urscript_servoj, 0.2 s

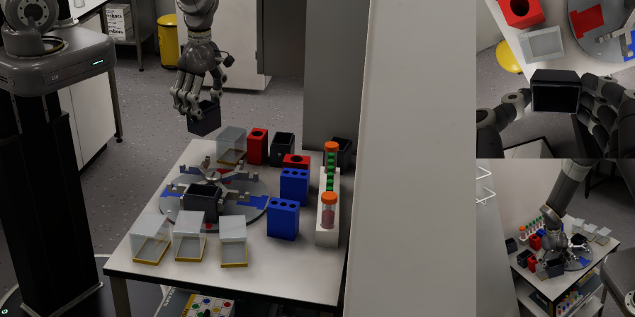R joints -66 26 -23 130 13 32 107, 344 277 993, 0 -1 -100, 1 -100 1, 69, tips 0 -47 175, 30 44 178, 0 46 178, -30 45 178. Torso joints 885. Base. Camera 1343 -735 1637, -57 65 -50, 76 65 -2
servoj([-1.1508, 0.4560, -0.4098, 2.2756, 0.2315, 0.5528, 1.8602])
rq_move(139)
set_thumb([0.000, -0.047, 0.175])
set_index([0.030, 0.044, 0.178])
set_middle([0.000, 0.046, 0.178])
set_ring([-0.030, 0.045, 0.178])
set_torso([0.885])
set_base([0.000, 0.000, 0.0000])

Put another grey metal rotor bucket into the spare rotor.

servoj([-1.1820, 0.4372, -0.5243, 2.2466, 0.2348, 0.6404, 2.0155])
rq_move(163)
set_thumb([0.000, -0.017, 0.168])
set_index([0.030, 0.029, 0.176])
set_middle([0.000, 0.029, 0.176])
set_ring([-0.030, 0.029, 0.176])
set_base([0.000, 0.000, -0.0003])
